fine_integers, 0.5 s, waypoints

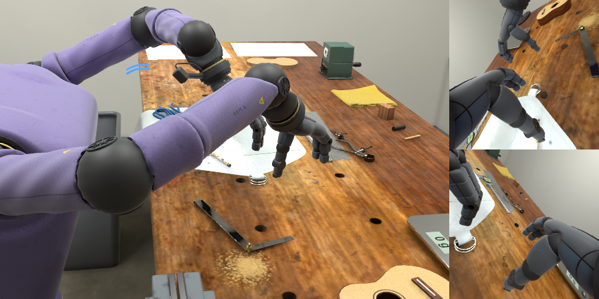R 664 -218 977, 5 7 -100, 90 43 8, 83, tips 17 -11 104, 26 92 107, 7 92 107. L 565 -94 979, -4 2 -100, -85 52 5, 83, tips 17 11 104, 26 -92 107, 7 -92 107. Camera 375 -1072 1392, 16 90 -40, 99 -16 3
66394,-21836,97650,16692,26546,1405,8260,1653,-1061,10389,2632,9193,10663,718,9193,10663,56518,-9416,97931,15284,-27128,-579,8260,1680,1091,10420,2632,-9172,10677,718,-9171,10677

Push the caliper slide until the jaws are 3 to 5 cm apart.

71177,-11273,98255,21209,24327,-953,8260,1662,-1094,10371,2632,9213,10628,718,9232,10686,71408,4118,98068,14704,-28229,1464,8260,1680,1081,10423,2632,-9204,10690,718,-9180,10655
